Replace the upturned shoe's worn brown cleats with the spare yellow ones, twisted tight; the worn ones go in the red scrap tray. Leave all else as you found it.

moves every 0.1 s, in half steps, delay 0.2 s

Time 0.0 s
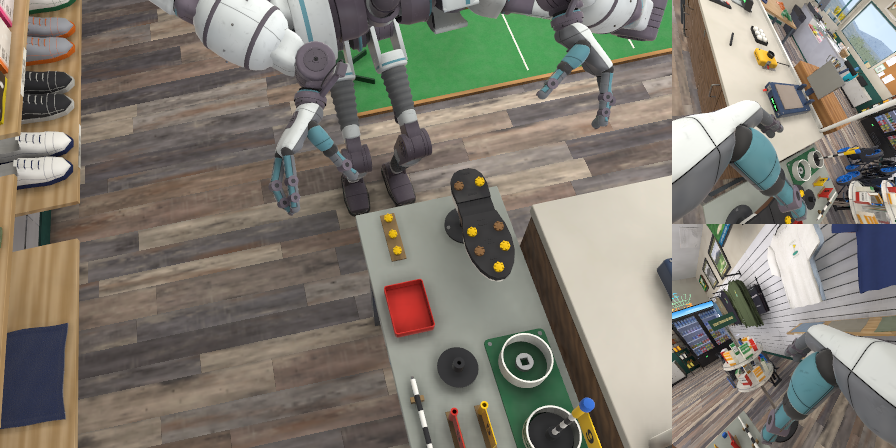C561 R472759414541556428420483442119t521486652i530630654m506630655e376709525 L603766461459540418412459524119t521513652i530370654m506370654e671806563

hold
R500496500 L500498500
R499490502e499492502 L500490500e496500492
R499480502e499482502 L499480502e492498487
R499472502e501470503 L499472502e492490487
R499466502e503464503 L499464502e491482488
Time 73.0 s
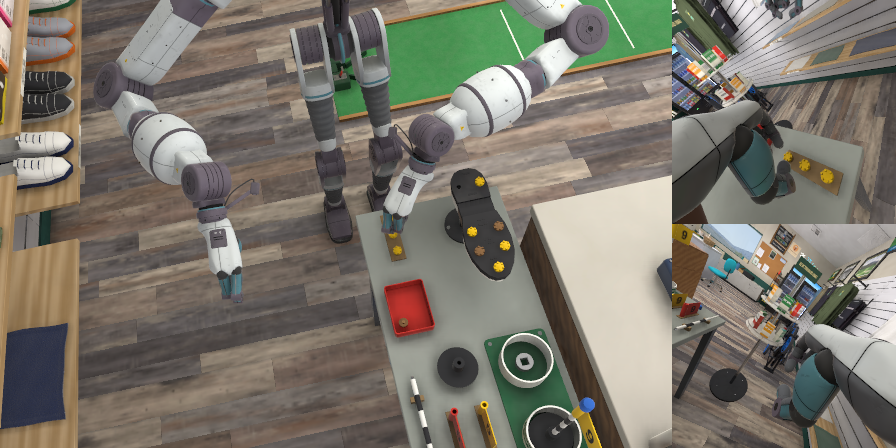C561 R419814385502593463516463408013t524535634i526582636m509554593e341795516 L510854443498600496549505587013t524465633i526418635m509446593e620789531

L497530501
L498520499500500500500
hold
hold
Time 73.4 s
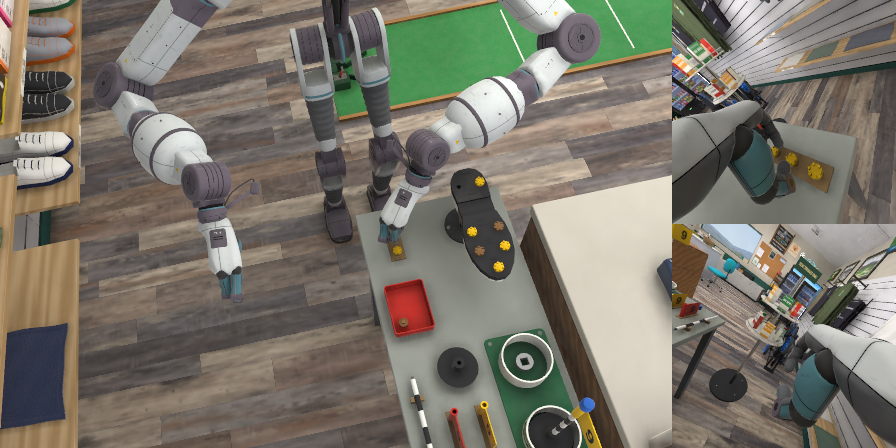C561 R419814385502593463515463408013t524535634i526582636m509554593e341795516 L509864444498600496550504586013t524465633i526418635m509446593e618792532

hold
hold
L495508502
L493518502
L493520502
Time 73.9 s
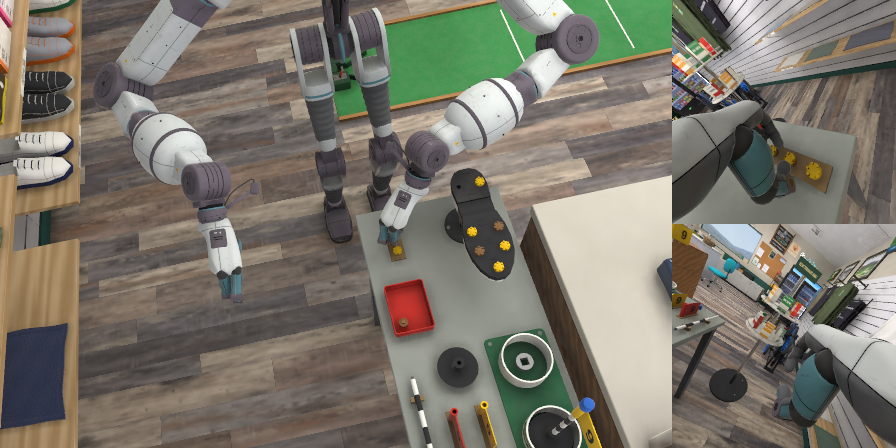C561 R419814385502593463515463408013t524535634i526582636m509554593e341795516 L509864443498600496550504586013t524465633i526418635m509446593e617793532

L498514499
L500508500
L500506500
hold
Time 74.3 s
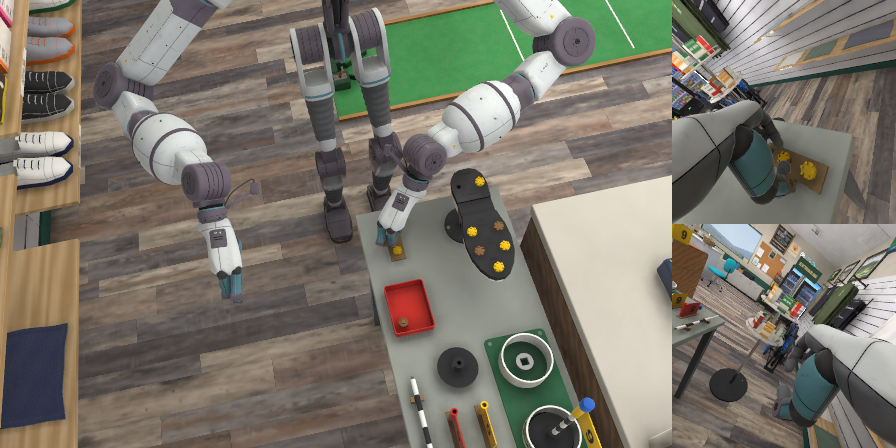C561 R419814385502593463515463408013t524535634i526582636m509554593e341795516 L507868444498600497550504586013t524465633i526418635m509446593e616794532

hold
hold
Lt500496500i500503500
Lt500495500i500505500
hold
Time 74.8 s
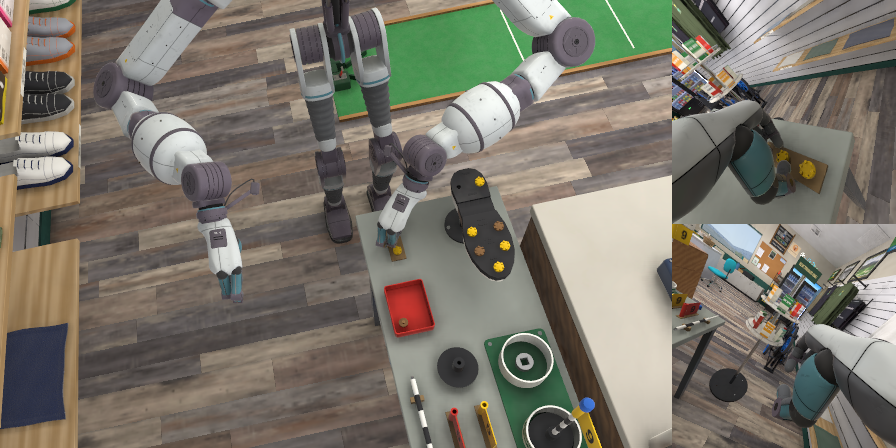C561 R419814385502593463515463408013t524535634i526582636m509554593e341795516 L507868444498600496550504586012t524464633i526419635m509446593e616795532

Li500505500
Li500505500
Lt500501499i500502499
Lt501497497i501504497m500500496
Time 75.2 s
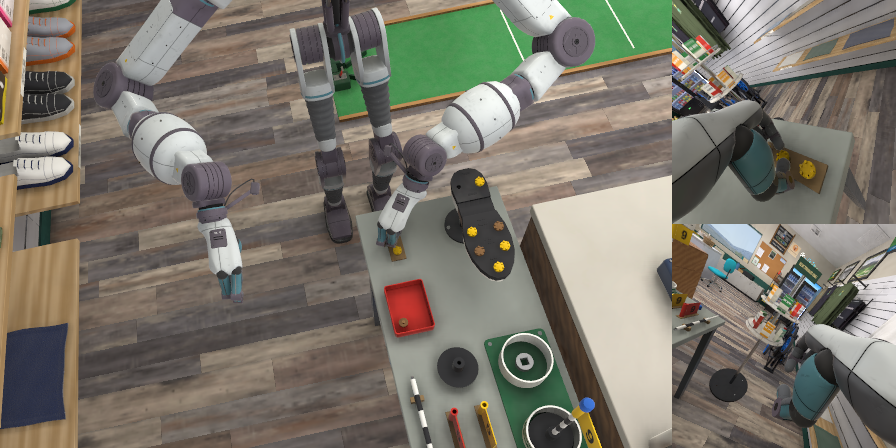C561 R419814385502593463515463408013t524535634i526582636m509554593e341795516 L507868444498600496550504586006t524462634i526424636m509446593e616795532

Lt501493496i501506496
L500498500m500500496
L500494500t501491497i502508497m500500496
L500488500m500500496
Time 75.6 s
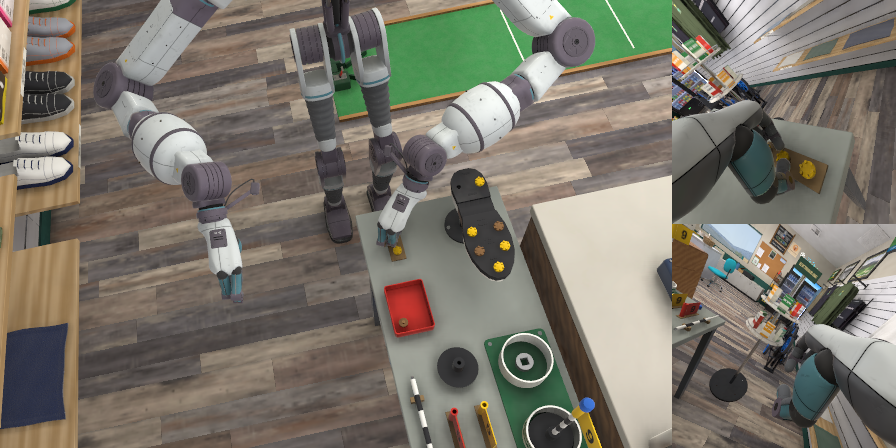C561 R419814385502593463515463408013t524535634i526582636m509554593e341795516 L507868444498600496550504586007t524462633i526424635m509446588e616795532

L500486500m500500496
L502480501m500500496
L506470502500498500500
L514458503497490501500m500500496
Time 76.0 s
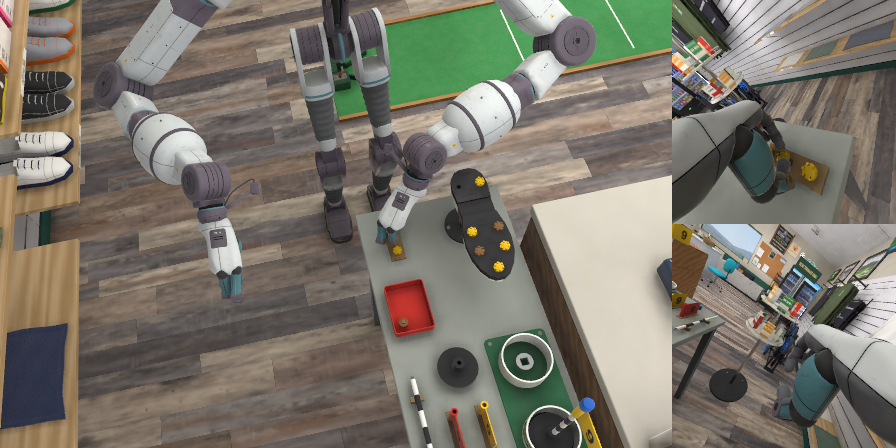C561 R419814385502593463515463408013t524535634i526582636m509554593e341795516 L507865444498600496550504586006t524462633i527424636m509445583e617794532

L524450509490480503500e520494533
L536444513483470505500
R499498502499500502500 L543440516475460506500m500499499
L546442519469452508500
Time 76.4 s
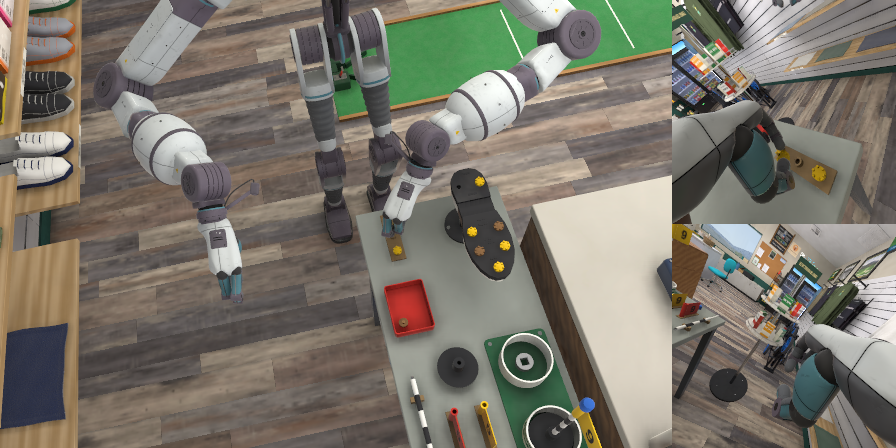C561 R419814384503593463515463408013t524535634i526582636m509554593e341795516 L512854445497599489538511592006t524462633i527424636m509445579e621793539

L550440520468446512500
L555438518474440512500e489540572
L560438517487436512500e481536542
L559438513502434511500e471534509
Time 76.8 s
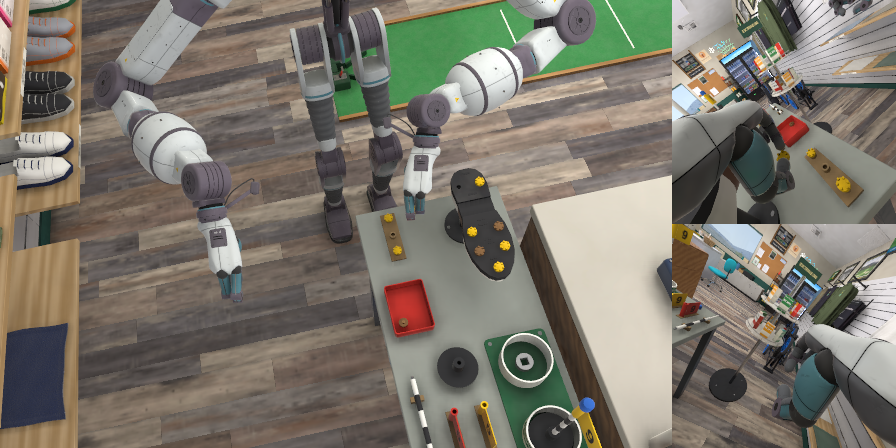C561 R419814385502593463516463408013t524535634i526582636m509554593e341795517 L523841448497595468498532595007t524462633i527424636m509444579e621800557

L558442510517436511500e463532474
R501500498 L556444510527442508500e461526450
L554450511533448503500e461520437
L550454509531456503500e465512438
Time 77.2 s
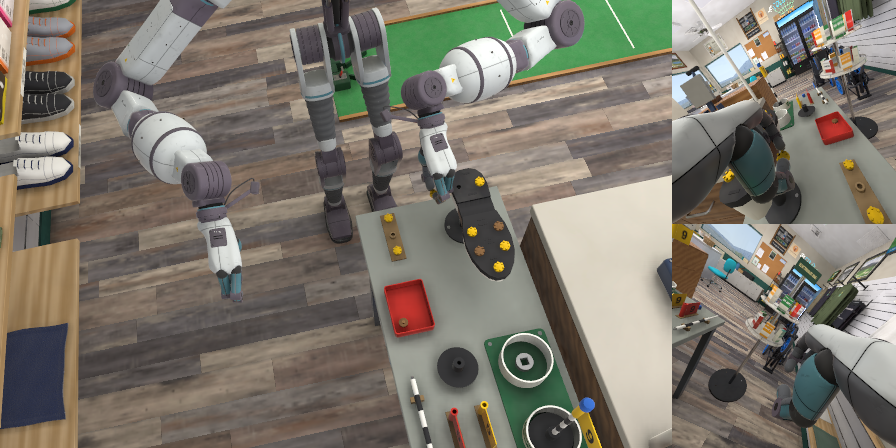C561 R419814385502593463516463408013t524535634i526582636m509554593e341795516 L536828451501597476454521586007t524462633i527424636m509444579e615806554

L545462510525464501500e477504451
L537484509520474499500
L528506506511482498500
L516524504507488498500
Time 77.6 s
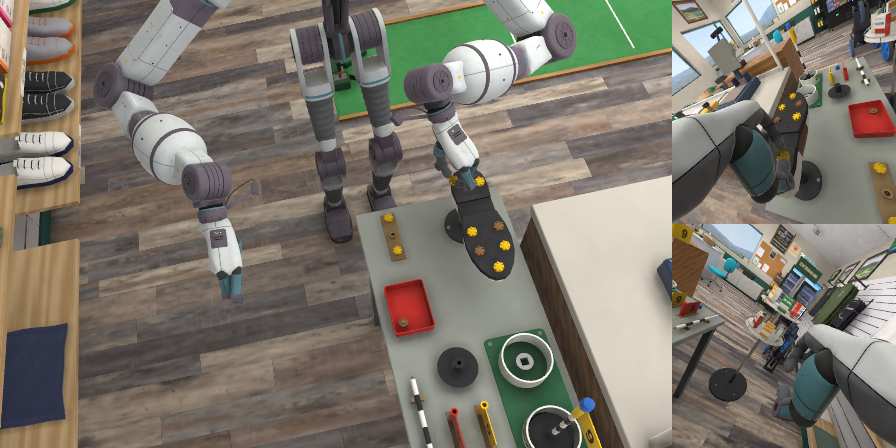C561 R419814385502593463516463408013t524535634i526582636m509554593e341795516 L546820454502600494432505573007t524462633i527424636m509444579e611807546

L508526503
L502516501
L500508500
hold
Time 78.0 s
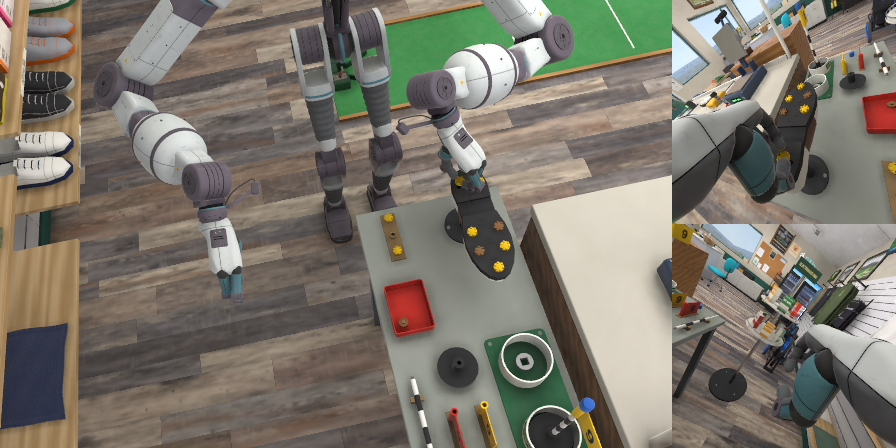C561 R419814385502593463516463408013t524535634i526582636m509554593e341795516 L549825455503600497428504569007t524462633i527424636m509444579e610808547

hold
hold
L500508500
L501516498
L501516498
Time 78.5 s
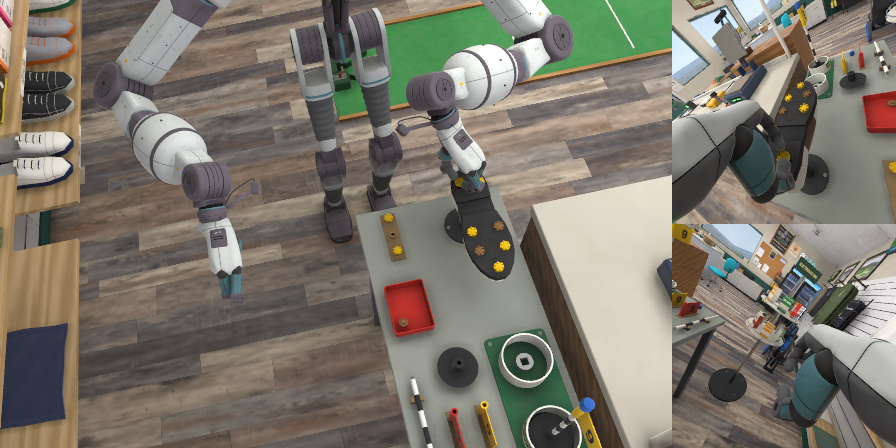C561 R419814385502593463516463408013t524535634i526582636m509554593e341795516 L549826455503600497428504569007t524462633i527424636m509444579e610809548

L500512500
L500510500
L500508500
L501504498
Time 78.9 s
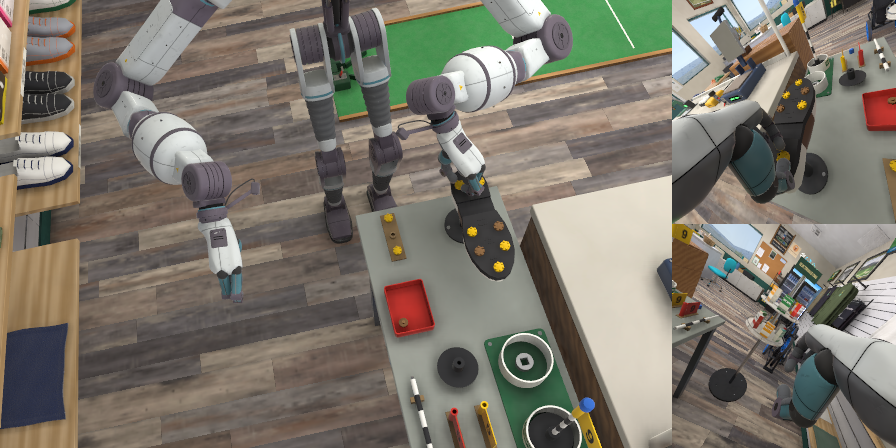C561 R419814385502593463516463408013t524535634i526582636m509554593e341795516 L549829455503600498428504569007t524462633i527424636m509444579e609809549

L503506499498502499500
L501506498498520499500e528480516
L501504498500544500500t502492497
L501504498502568501500
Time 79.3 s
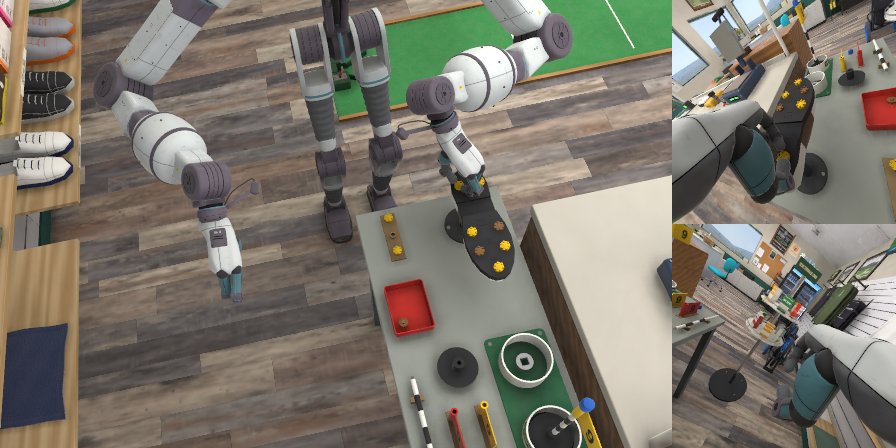C561 R419814385502593463516463408013t524535634i526582636m509554593e341795516 L549829455503600496432505573007t524462633i527424636m509444579e612808551

L501504498500584500500e588416555
L499504497499592502500
L499504497499594502500
L498504499501592504500
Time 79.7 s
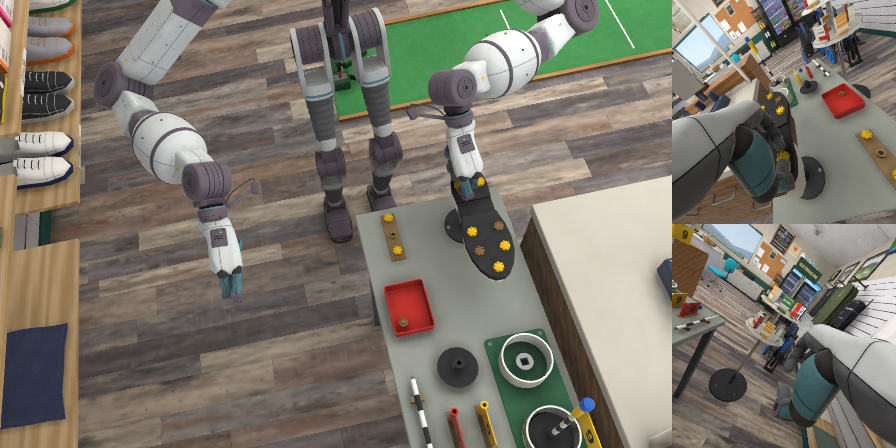C561 R419814385502593463516463408013t524535634i526582636m509554593e341795516 L549829455502600496483504599007t524462633i527424635m509444579e628792560

L498504499501588504500
L498504499501580504500
L498504499499574502500
L497504501499572502500
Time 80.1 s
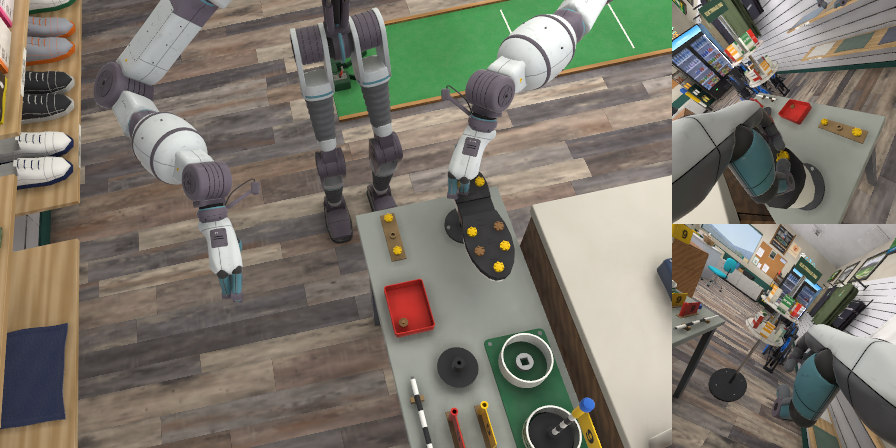C561 R419814385502593463516463408013t524535634i526582636m509554593e341795516 L548829454499600497546503589007t524462633i527424635m509444579e639775563

L497504501501572503500
L497504501501572503500
L497502501501576503500
L497502501502580501500
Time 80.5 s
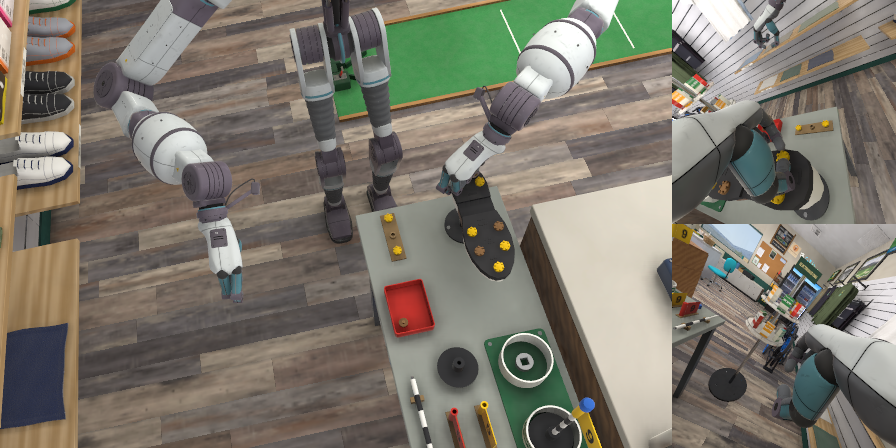C561 R419814385502593463516463408013t524535634i526582636m509554593e341795516 L548829454497600497585504552007t525462633i527424635m509444579e640769557

L497504501502586501500
L497504503502590501500
L497504503503594499500e459512407
L497504503503594499500
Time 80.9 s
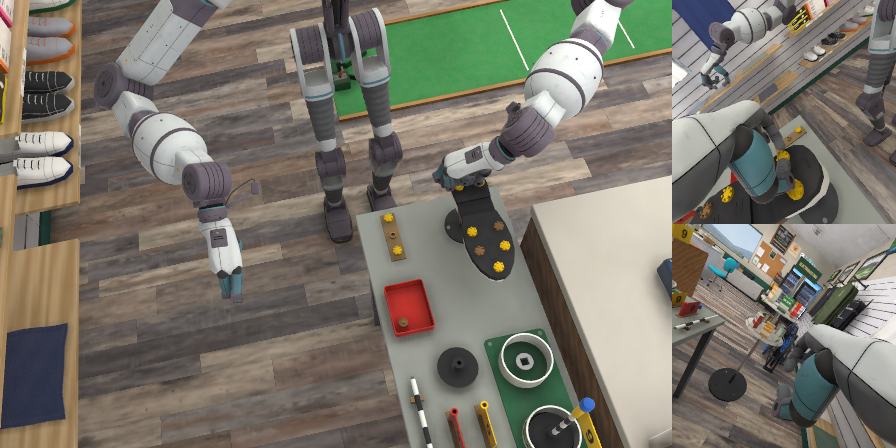C561 R419814385501593463516463408013t524535634i526582636m509554593e341795516 L548829455495600499600504492007t525462633i527424636m509444579e635772543

L497502503503594499500
L499502504501594496500
L499502504501588496500e455492418
L499502504501576496500e468476429
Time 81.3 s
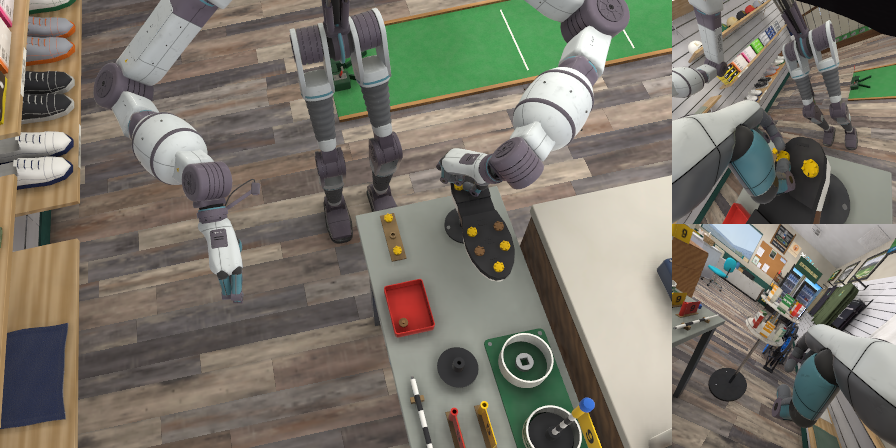C561 R419814385501593463516463408013t524535634i526582636m509554593e341795516 L548829455496600502572504430007t525462633i527425636m509444579e626773524

L499502504503556499500e482462445
L499500504503528499500e494464468
L501496504e501472485
Le505478493
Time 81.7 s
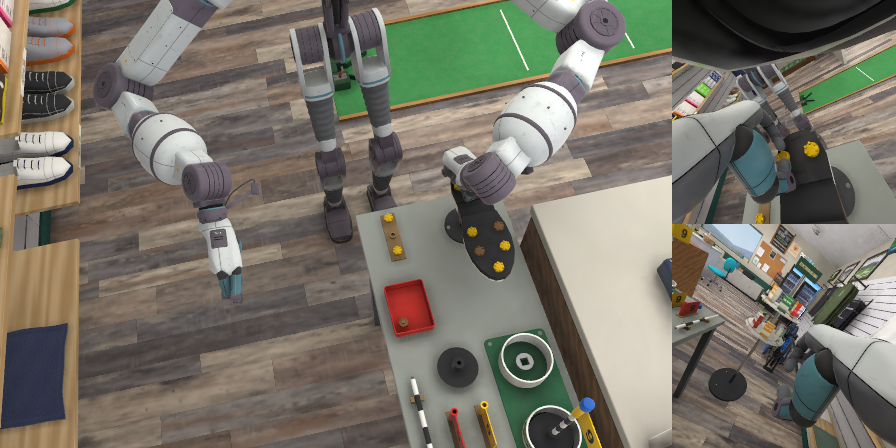C561 R419814384502593463516463408013t524535634i526582636m509554593e341795516 L548829455498600504538504408007t525463633i528425636m509444579e622767513

L501496503
hold
L499496502
hold
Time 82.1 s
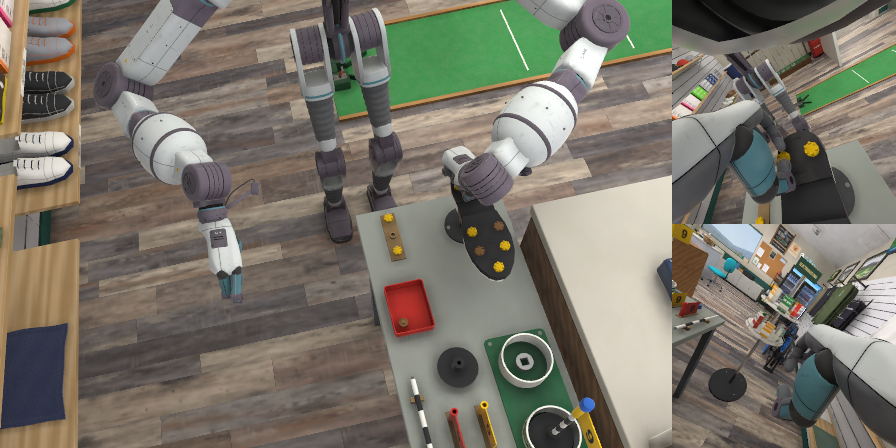C561 R419814385502593463516463408013t524535634i526582636m509554593e341795516 L548829455498600504538504408007t525463634i528425635m509444579e622764512

hold
Lt501495498i500504498
Lt500499500i500501500
Lt500501500i500499500
Li500498500
Lt500501499
Lt500502499i500498500
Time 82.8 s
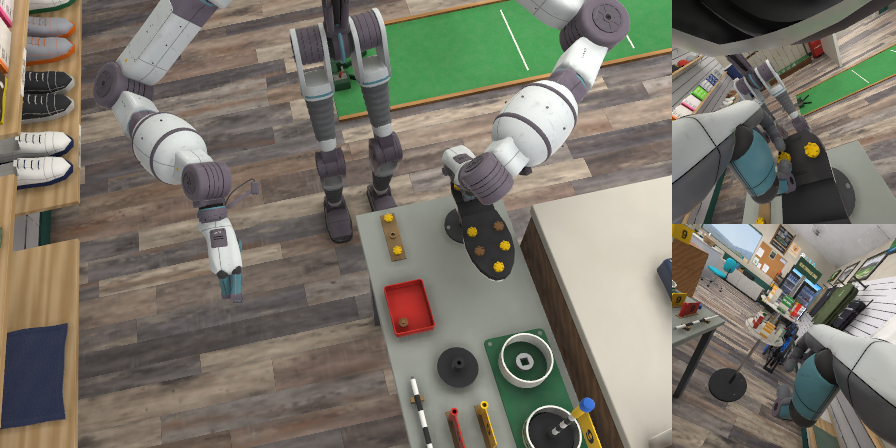C561 R419814385502593463516463408013t524535634i526582636m509554593e341795516 L548829456498600504538504408009t525464634i527425635m509444579e622764512

Lt500505500i500495500
Lt500503500i499494500m500501504
Lt499500500i499496500m500500507
Lt499498500m500500507
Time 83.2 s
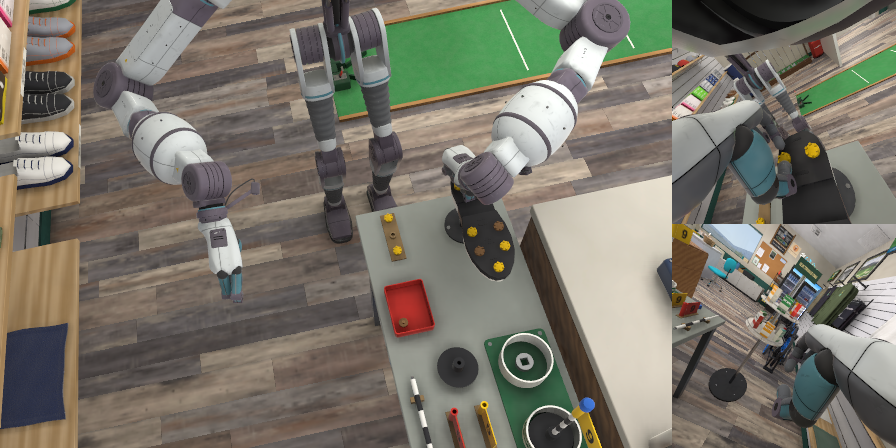C561 R419814385502593463516463408013t524535634i526582636m509554593e341795516 L548829456498600504538504408015t525468634i527420635m509445580e622764512

L500500500500488500500i499500500m500500508
L501500498500464500500t500499500m500501506e519498524
L503500499500436500500m500501505
L503500499499408502500
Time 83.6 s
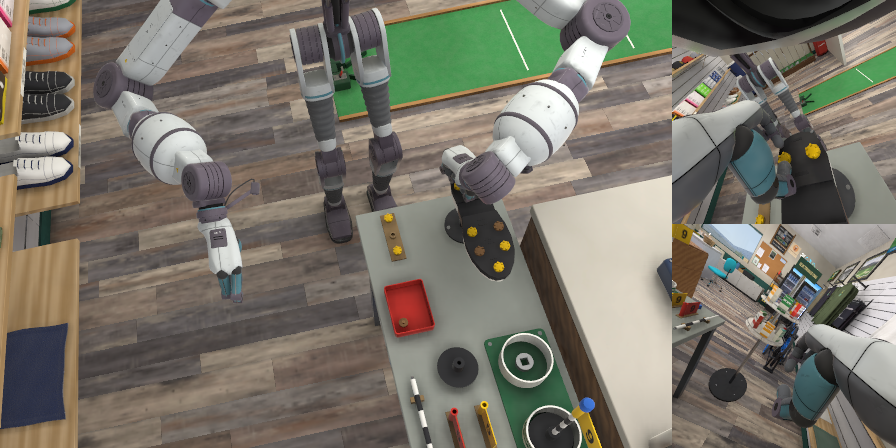C561 R419814385502593463516463408013t524535634i526582636m509554593e341795516 L548829455498600504549504413014t524466634i526418635m509446590e624764514

L502502501499392502500e558498599
L502500501499388502500
L500498500497390503500
L500500500497400503500e548482602
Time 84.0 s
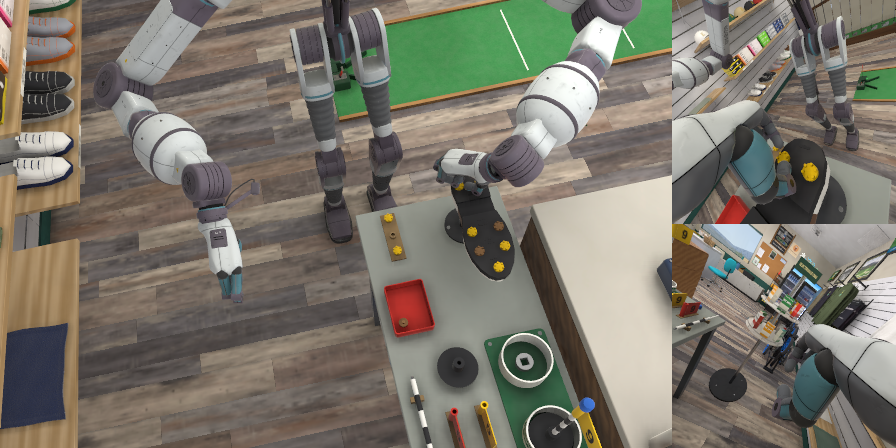C561 R419814385502593463516463409013t524535634i526582636m509554593e341795516 L548829455498600502595503469013t524466634i526418635m509446592e634763532

L502498501497408503500
L500498500496418505500
L499500502496428505500
L499500502497432503500e510510555
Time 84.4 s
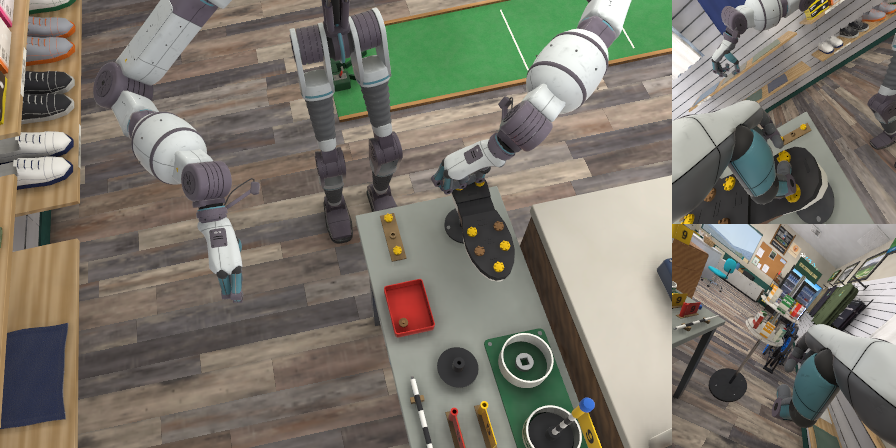C561 R419814385502593463516463408013t524535634i526582636m509554593e341795516 L548829454497600500593503537013t524466634i526418635m509446592e642760550

L499500502497434501500
L499500502497436501500
L498498499497436501500
L497502501498434499500
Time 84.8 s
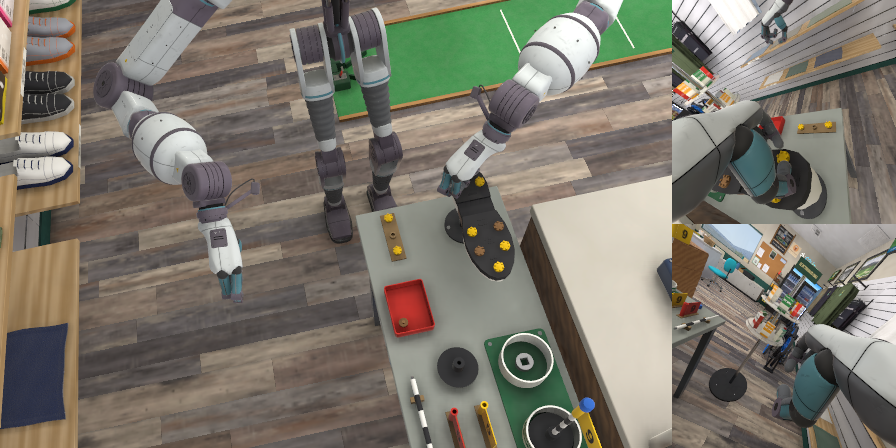C561 R419814385502593463516463408013t524535634i526582636m509554593e341795516 L548829454497600498564503577013t524466634i526418635m509446592e643762559

L500500500498426499500
L500498500498420499500
L500500500499414497500
L500502500499402496500
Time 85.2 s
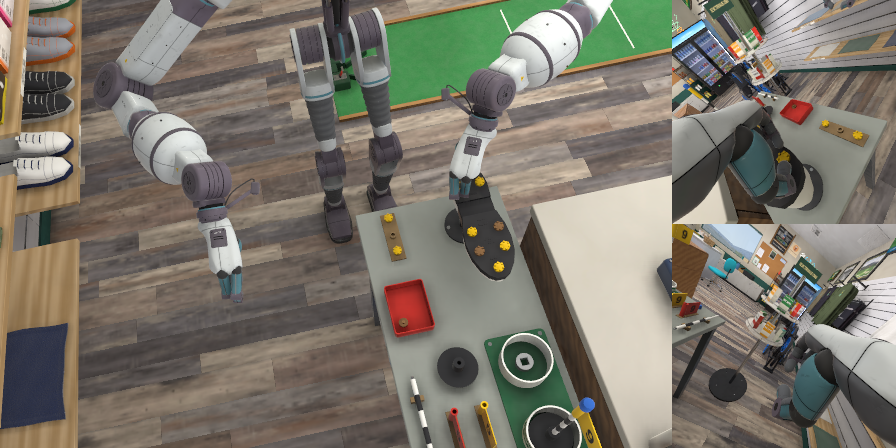C561 R419814385502593463516463408013t524535634i526582636m509554593e341795516 L549829455498600497515503599013t524466634i526418635m509446592e640772560

L499502502499400496500e428596436
L497502501499418496500e436570435
L497504501499440496500
L497506501501462496500
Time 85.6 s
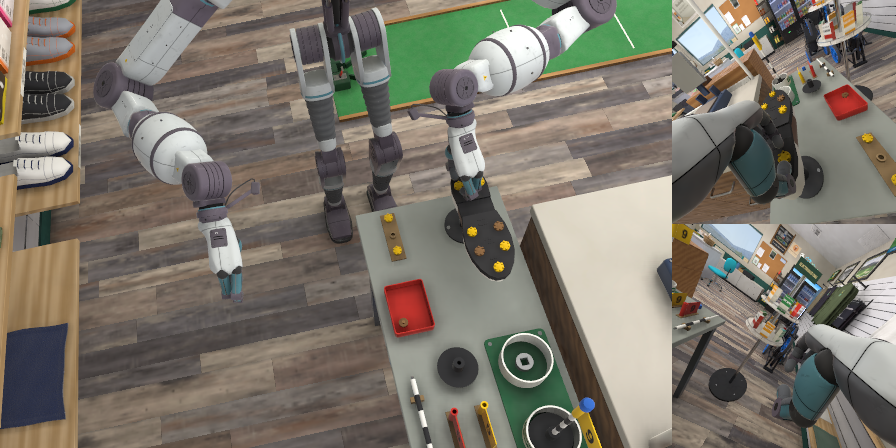C561 R419814385502593463516463408013t524535634i526582636m509554593e341795516 L549829455500600496450503587013t524466634i526418635m509446592e627789550

L499504502501478496500
L499502502501490496500
hold
L500500500
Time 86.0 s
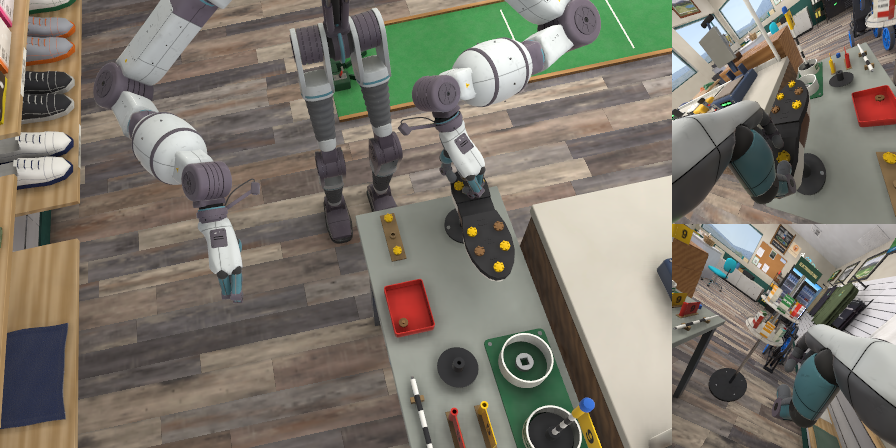C561 R419814385502593463516463408013t524535634i526582636m509554593e341795516 L549830455502600497434504575013t524466634i526418635m509446592e621795545

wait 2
Li500501500
Lt500496500i501504500
Lt500495500i501505500
Li501505500
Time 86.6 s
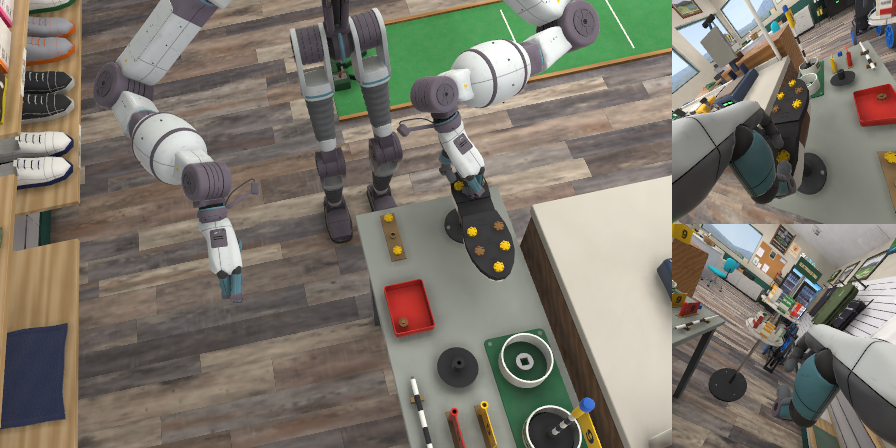C561 R419814385502593463516463408013t524535634i526582636m509554593e341795516 L549830455503600497434504575013t524466634i526419635m509446592e621795545

Li500505500
Lt500503499i500505500
Lt500495496i501507496m500500499
Lt502483492i504516490m500500497
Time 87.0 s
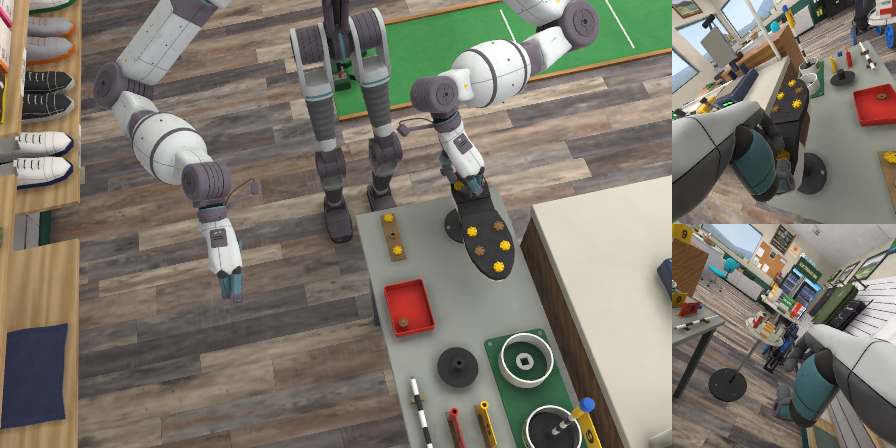C561 R419814385502593463516463408013t524535634i526582636m509554593e341795516 L549829455503600497434504575007t524462634i526424636m509446592e621795545

Lt503474487i505523484m500501496
L498500499500516500500t503479490i503520487m500500496e518482509
L499502497500538500500t504480491i502520489m500500496
L499502497500564500500t504478490i502522488m500500496
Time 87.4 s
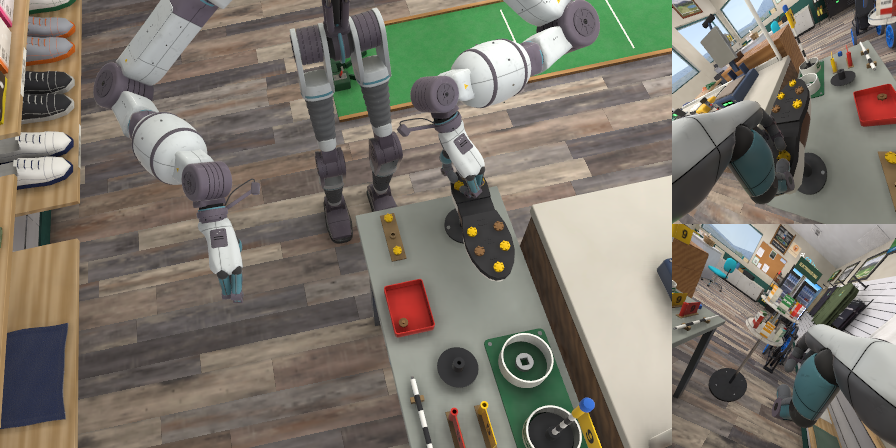C561 R419814385502593463516463408013t524535634i526582636m509554593e341795516 L549830455503600497435504576006t523462633i528425636m509447589e623794546

L498502499500586500500t505475488i504524485m500500496e574414561
L498502499499598502500t505472485i506527482m500500496
L498502499499598502500t506471483i505528480m500500496
L498502499499590504500m500499497
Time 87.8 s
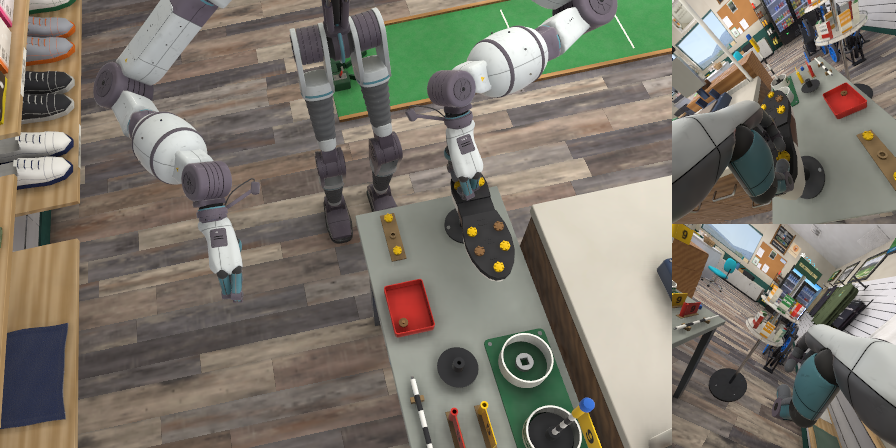C561 R419814385502593463516463409013t524535634i526582636m509554593e341795516 L549829455502600497482504598006t523462633i528425637m509446584e636778556

L497502501499578504500m500499498
L497502501499572502500m500499498
L497502501501568503500
L497502501501566503500
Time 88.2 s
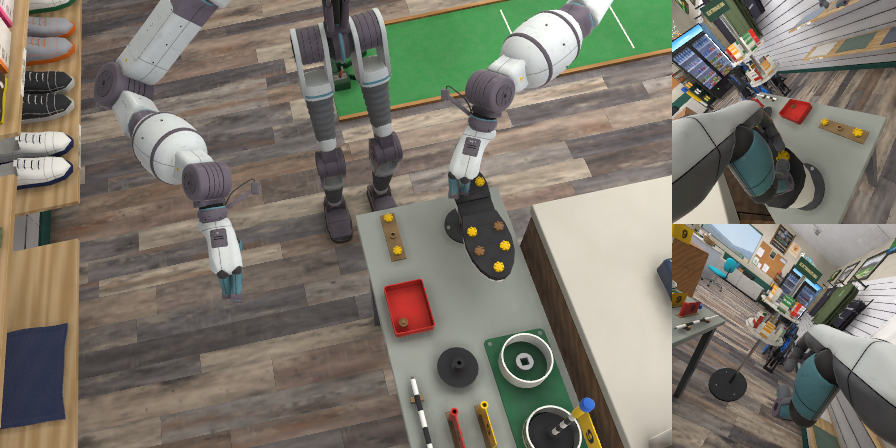C561 R419814385502593463516463408013t524535634i526582636m509554593e341795516 L548830454499600496545504589006t523462634i527425637m509445580e643764560

L497502501499564502500
L497502501499564502500
L497502501502568501500
L497502501502570501500e485506446
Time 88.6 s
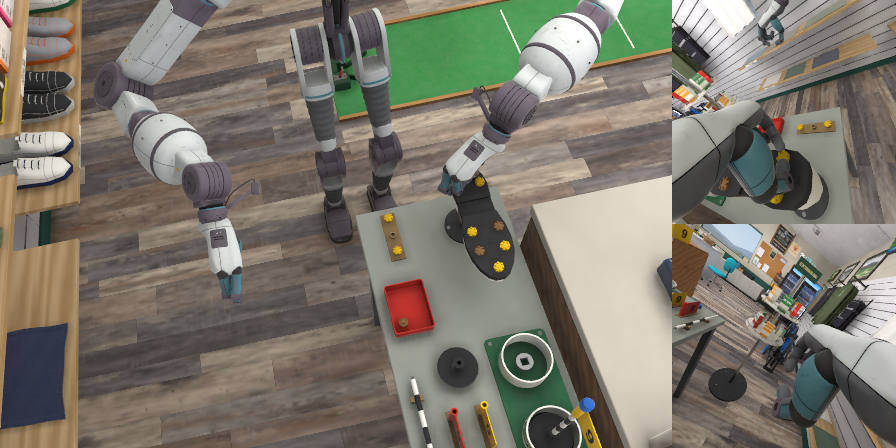C561 R419814385502593463516463408013t524535634i526582636m509554593e341795516 L548830454497600497582504557006t523462634i527425637m509445579e643759554

L497504501500578500500
L497504501501590498500
L497504501503598499500
L497502503503602499500e451512399
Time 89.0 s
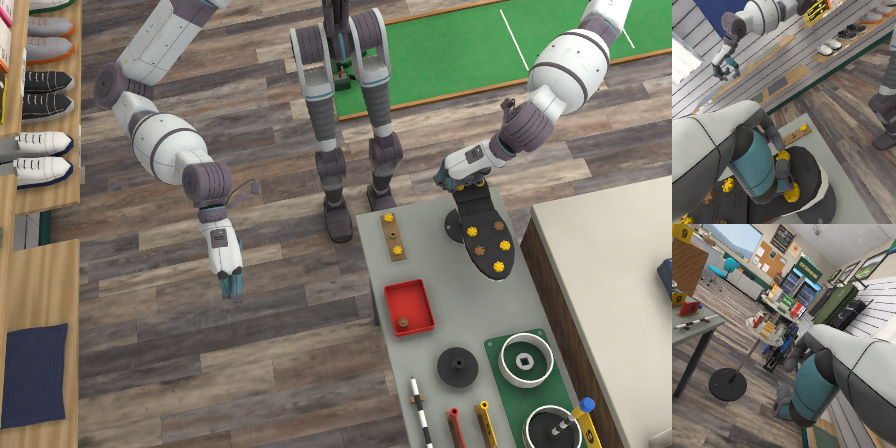C561 R419814385502593463516463408013t524535634i526582636m509554593e341795516 L548830455496600499600504505006t523462634i527425637m509445579e639762541

L499504504501602498500
L499504504501602496500
L500504506502592494500e450498416
L502504507502576494500
